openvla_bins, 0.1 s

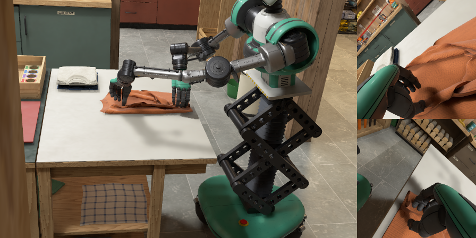R 19 -70 1966, -9 85 52, 18 53 -83, 25, tips 15 27 125, 21 67 126, 4 67 125, -12 67 122, -27 69 109. L -227 -74 1917, -16 83 53, 25 55 -80, 26, tips 15 -26 124, 21 -67 125, 4 -67 125, -13 -67 122, -27 -69 109. Base. Camera 855, 9 -89 -46

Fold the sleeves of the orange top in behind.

128 129 126 128 128 128 66 128 128 128 128 128 128 128 128 128 128 128 128 128 128 128 128 129 127 128 128 128 69 128 128 128 128 128 128 128 128 128 128 128 128 128 128 128 128 128 128
